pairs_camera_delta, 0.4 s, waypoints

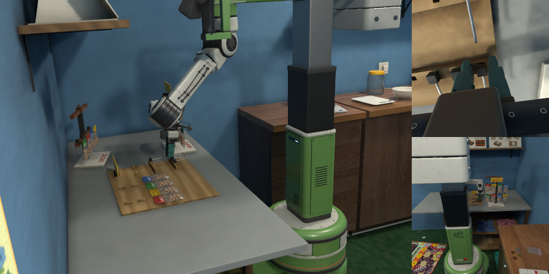R -169 83 1877, -7 97 25, -34 -25 91, 24. Base. Camera 1459, -6 -96 -29

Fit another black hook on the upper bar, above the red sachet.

position x=+0 y=-1 z=+0 rotation rx=-0.2 ry=+0.3 rz=+0.8 grip=-16 | base forward=+0 left=+0 turn_left=+0.0
